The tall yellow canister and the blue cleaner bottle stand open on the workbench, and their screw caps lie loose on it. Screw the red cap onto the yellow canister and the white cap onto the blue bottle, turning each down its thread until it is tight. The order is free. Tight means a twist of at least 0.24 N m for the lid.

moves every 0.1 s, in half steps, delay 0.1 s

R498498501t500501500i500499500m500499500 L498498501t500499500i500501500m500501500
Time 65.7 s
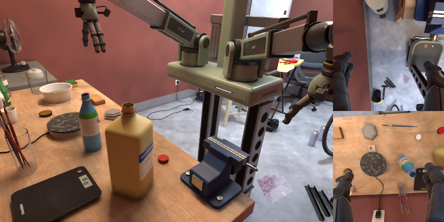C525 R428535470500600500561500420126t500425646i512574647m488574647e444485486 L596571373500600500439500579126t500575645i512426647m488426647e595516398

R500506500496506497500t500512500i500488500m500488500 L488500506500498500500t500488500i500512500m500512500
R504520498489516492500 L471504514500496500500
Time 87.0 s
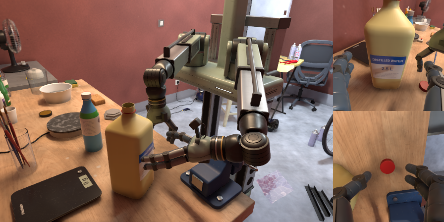C525 R495613420508600497581495558062t500460645i512539646m488538646e497551446 L495588377411526539540500592126t500576645i512426647m488426647e555568377

R512500487505476513500
R508498494502486508500
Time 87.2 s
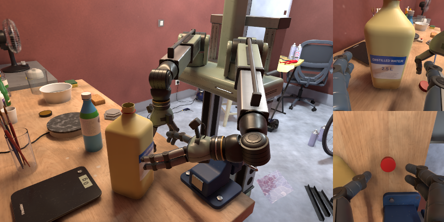C525 R497613418503600499575498566062t500460645i512539646m488538646e501551443 L495588377412526539540500592126t500576645i512426647m488426647e555567377

R501498497
hold
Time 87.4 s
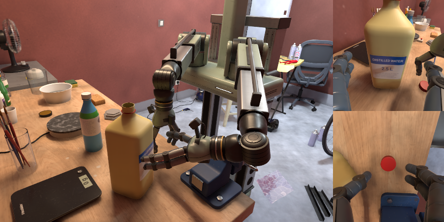C525 R497613417500600500572500569062t500460645i512539646m488538646e503551442 L495588377412526539540500592126t500576645i512426647m488426647e555567377

hold
R499498503500500500500
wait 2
L499498503
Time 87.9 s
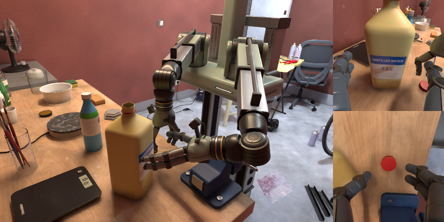C525 R497613417500600500572500569062t500460645i512539646m488538646e503551441 L495588377412526539540500592126t500576645i512426647m488426647e555567377

R499498503 L500498504
hold
hold
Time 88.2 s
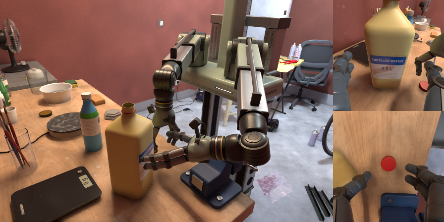C525 R497613417500600500572500569062t500460645i512539646m488538646e503551442 L495588377412526539540500592126t500576645i512426647m488426647e555567378

R499498503
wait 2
R499512503t500502500i500498500m500498500 L479502508500498500500
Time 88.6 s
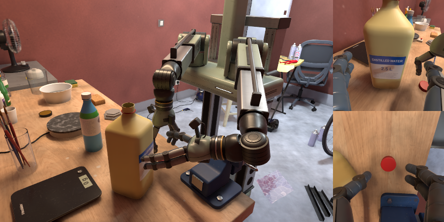C525 R497613418500600500572500569062t500460645i512539646m488538646e503551442 L495588377412526539540500592126t500576645i512426647m488426647e555567378

R498528501t500510499i500492500m500493500 L461508515
R498544501t500503500i500498500m500498500 L439514526500498500500
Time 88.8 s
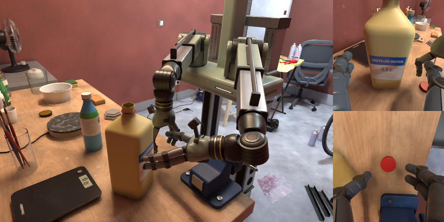C525 R497614418500600500572500569061t500460645i512538646m488538646e503551442 L493588378411526538540500592126t500576645i512426647m488426647e555568378

R498550501t500512498i500491499m500491499 L430518531
R499548503t500499500i500499500m500499500 L430518531
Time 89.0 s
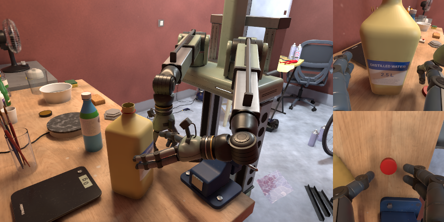C525 R497618417500600500572500569052t500465645i512534646m488535646e503554442 L488590380411526538539500592126t500576645i512426647m488426647e551569380

R501542502 L436516528
R501534502t500496501i500502501 L447514524
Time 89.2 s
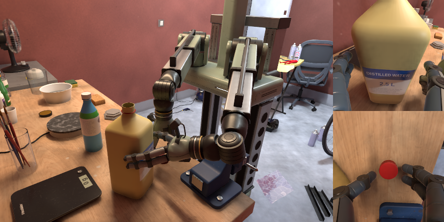C525 R497623418500600500572500569047t500468645i512532646m488532646e503558442 L481591383411526538539500592126t500576645i512426647m488426647e545570382

R501526502 L461510520
Ri500501500 L477504512
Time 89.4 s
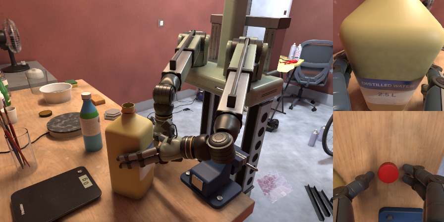C525 R497626418500600500572500569051t500465645i512533647m488533646e503561442 L477593384411526538539500592126t500576645i512426647m488426647e541572384

L489500505
R498502501
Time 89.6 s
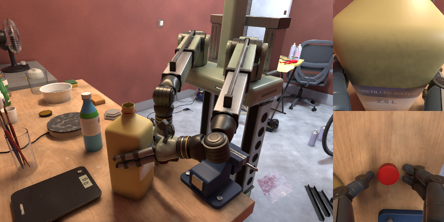C525 R497627418500600500572500569051t500465645i512533646m488533646e503562442 L475593385411526538539500592126t500576645i512426647m488426647e539572385

hold
Rm500501500
Rt500505500i500496500m500496500 Lt500494501i500506500m500506500
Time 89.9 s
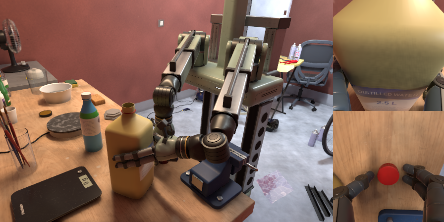C525 R497627418500600500572499569052t500465645i512534646m488533646e503563441 L475593385411526538539500592126t500576645i512426647m488426647e538572385

R498498501 Lt500487500i500512500m500512500
Lt500487500i500512500m500512500
Rt500505500i500495500m500496500 Lt500490500i500511500m500511500
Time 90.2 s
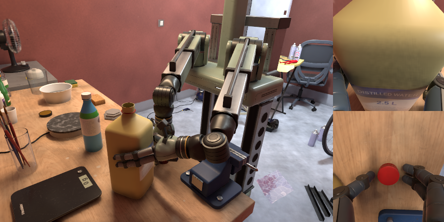C525 R497627418500600500572500569047t500468645i512532646m488532646e503563441 L475593385411526538539500592121t500570646i512432647m488432647e538572385

R501496502t500505500i500496500m500496500 Lt500496500i500511500m500511500
Rt500505500i500496500m500496500 Lt500501502i500502501m500502501
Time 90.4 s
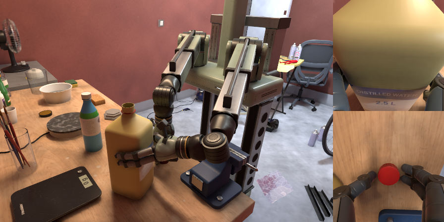C525 R497627417500600500572500569043t500470645i512530646m488530646e503562441 L475593385411526538539500592108t500563645i512438647m488438647e538572385

R501494502t500505500i500496500m500496500 Lt500489504i500508502m500508502
R499478503t500505500i500496500m500496500 Lt500477504i500514502m500514502
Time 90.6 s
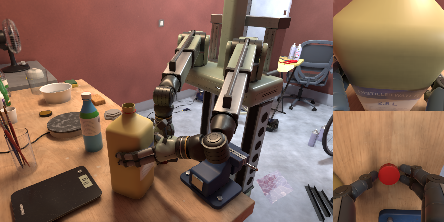C525 R497627418500600500572500569038t500473645i512528646m488527646e503562442 L475593385411526538539500592108t500566645i512441647m488441647e538572385

R499456503500498500500t500502500i500496500m500499500 Lt500474503i500519502m500518502
R497430504500496500500i500500501 Lt500474501i500522501m500522501
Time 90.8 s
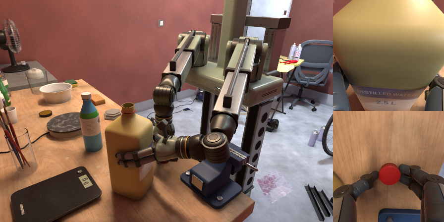C525 R497626418500600500572500569034t500475646i512526646m488526646e503562442 L475593385411526538539500592106t500563647i512439647m488439647e538572385

R498412505500494500500t500509497i500494498m500493498 Li500523501
R496392509500492500500t500518493i500487496m500486496 Lm500523501
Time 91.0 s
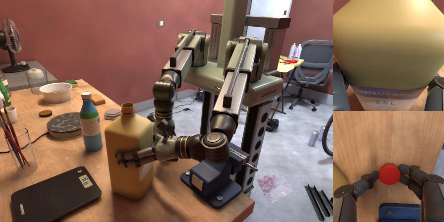C525 R497621418500600500572500570034t500475646i512526647m488526647e503557442 L475593385411526538539500592105t500562647i512439647m488439647e538572385

R496376511500490500500t500524490i500482494m500481494
R495366512500488500500
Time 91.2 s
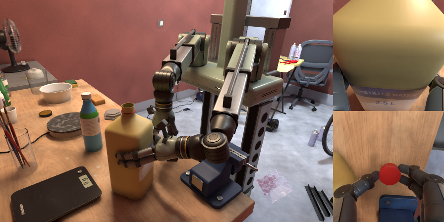C525 R497612418500600500570500571032t500477645i512525646m488525646e503550443 L475593385411526538539500592105t500562647i512440647m488440647e538572385

R496362513500488500500i500482494
R496362513500488500500
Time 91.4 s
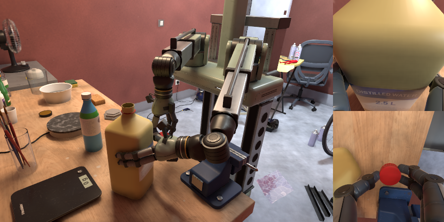C525 R496600419500600500567500574030t500478645i512525646m488525646e503540444 L475593385411526538539500592105t500562647i512440647m488440647e538572385

R496360513500488500500 L499494503
R496360513502488499500 L501480506
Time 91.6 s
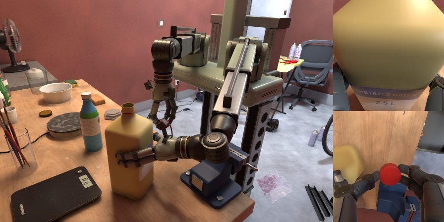C525 R496588420500600500565500576030t500478645i512525646m488525646e503529445 L475593385411526538539500592105t500562647i512440647m488440647e538572385

R496362513502486499500 L505464513
R496368513500486500500 L514458536
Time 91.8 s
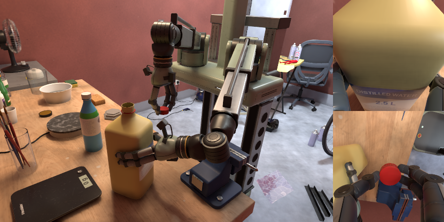C525 R496576421500600500562500579030t500478645i512525646m488525646e502519445 L475593385411526538539500592105t500562647i512440647m488440647e539572385

R495374512500488500500 L524464562500498500500
R495386512500490500500 L534474590
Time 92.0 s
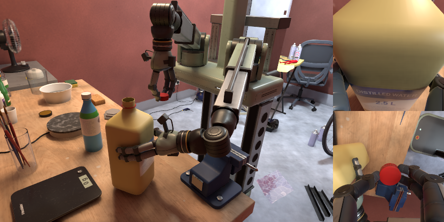C525 R495564422500600500558500581030t500478645i512525646m488525646e502509446 L476589387411526538539500592105t500562647i512440647m488440647e539568387

R496398511500492500500 L541480607
R498414510500492500500 L542484611
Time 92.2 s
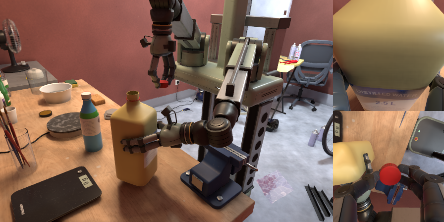C525 R495553423500600500555500583030t500478645i512525646m488525646e501500446 L478587395411526537538500592105t500562647i512440647m488440647e542566395

R497428508 L542486609
R496442506502494499500 L538484597
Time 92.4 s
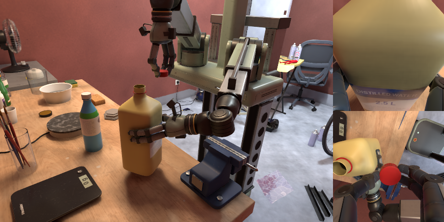C525 R495545424500600500553500585030t500478645i512525646m488525646e501493447 L482585404411526536538500593105t500562646i512440647m488440647e546565405

R497456504 L534480586
R499472503 L531474570
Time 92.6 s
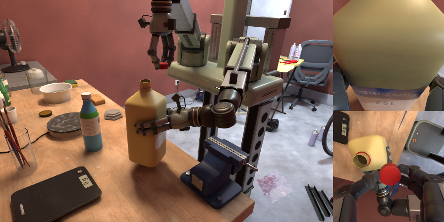C525 R494540424500600500552500585030t500478645i512525646m488525646e501488447 L486584414411526536538500593105t500562646i512440647m488440647e550564414

L526472556
L521472541
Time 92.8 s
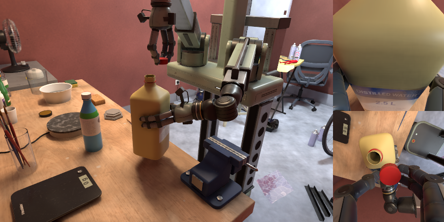C525 R494537424500600500551499586030t500478645i512525646m488525646e501485446 L489582420411526536538500593105t500562646i512440647m488440647e553562421

L515476530500502500500
L509482518
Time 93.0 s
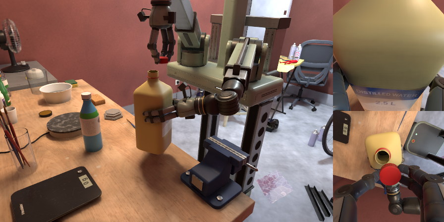C525 R494536425500600500551499586030t500478645i512525646m488525646e501485446 L491580424411526536538500593105t500562646i512440647m488440647e555560425

hold
L501496502
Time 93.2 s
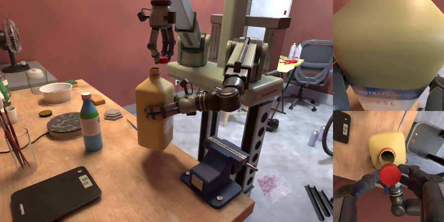C525 R494536425500600500551499586030t500478645i512525646m488525646e501485446 L492578426411526537538500592105t500562646i512440647m488440647e556558427

hold
hold
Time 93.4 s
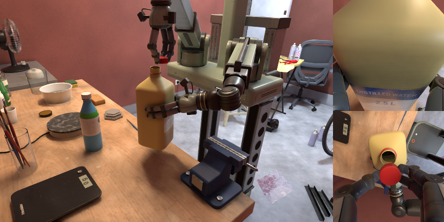C525 R494536424500600500551499586030t500478645i512525646m488525646e501485446 L492578426411526537538500592105t500562646i512440647m488440647e556558427

R493504508502504513500
R488510513506506526500
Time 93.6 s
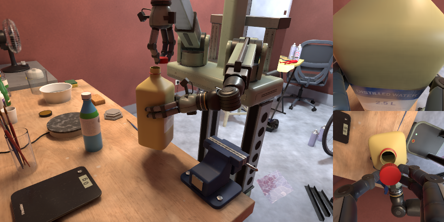C525 R494536425500600501551499586030t500478645i512525646m488525646e501485446 L492578426411526537538500592105t500562646i512440647m488440647e556558427

R487518513510506533500
R485522510511504535500
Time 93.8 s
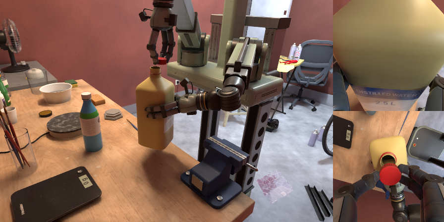C525 R493538426491600503553502585030t500478645i512525646m488525646e503486447 L492578426411526537539500592105t500562646i512440647m488440647e556558427

R485520505
R483514506505500513500
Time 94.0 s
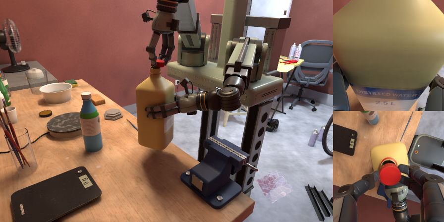C525 R491540426481598506553505584030t500478645i512525646m488525646e507488446 L492578426411526537539500592105t500562646i512440647m488440647e556558427

R486506507
R488504506500500500500
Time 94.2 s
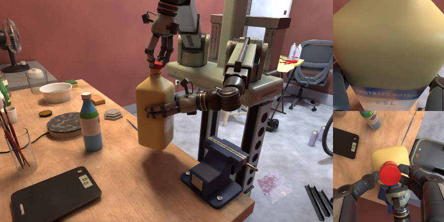C525 R490541427478597507553506584030t500478645i512525646m488525646e508490445 L492578426411526537539500592105t500562646i512440647m488440647e556558427

R491506505496500488500
R493508504494500479500
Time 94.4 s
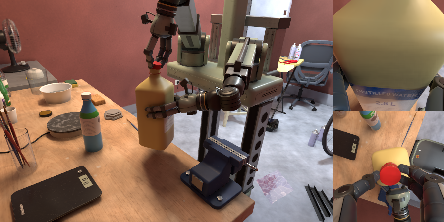C525 R489541427479597507553505584030t500478645i512525646m488525646e508491446 L492578426411526537539500592105t500562646i512440647m488440647e556558427

R495510503490500471500
R496510502489500470500
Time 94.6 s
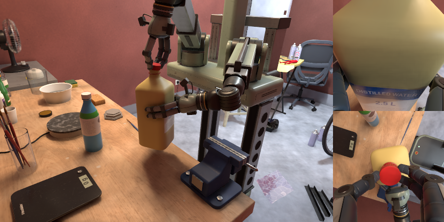C525 R489542427486599505554503584030t500478645i512525646m488525646e505491447 L492578426411526537539500592105t500562646i512440647m488440647e556558427

R498510501492500475500
R498508501495500485500 Lt500476501
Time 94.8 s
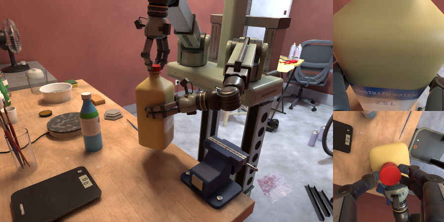C525 R489543427495600502554501584030t500478645i512524646m488525646e500491448 L492578426411526537539500592105t500562646i512440647m488440647e556558427

R498506501
hold
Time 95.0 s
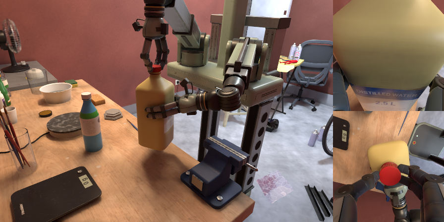C525 R489544427500600501554500584030t500478645i512524646m488525646e497492449 L492578426411526537539500592105t500562646i512440647m488440647e556558427

hold
R501504502500526500500
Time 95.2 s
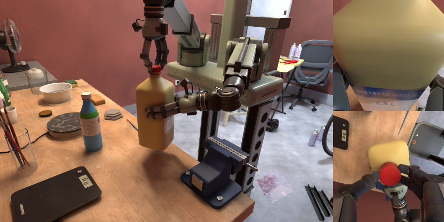C525 R489544427500600500554500584030t500478645i512524646m488525646e496492449 L492578426411526537538500592105t500562646i512440647m488440647e556558427

R501504502500554500500
R499504503500584500500
